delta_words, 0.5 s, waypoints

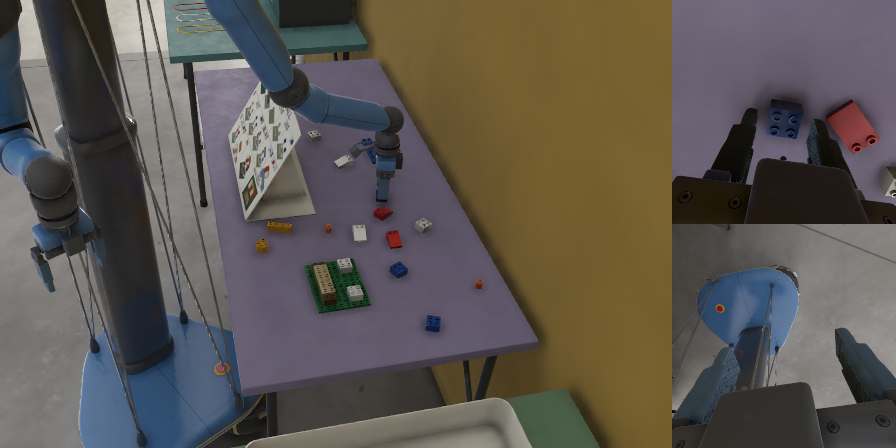R -459 943 946, 0 100 0, -75 0 -66, 94. L 178 1174 1539, 0 100 0, -2 0 -100, 49. Base. Camera 1969, 3 65 76, 100 -4 0

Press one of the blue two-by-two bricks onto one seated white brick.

R right 0 L left 1 down 16 B500500500
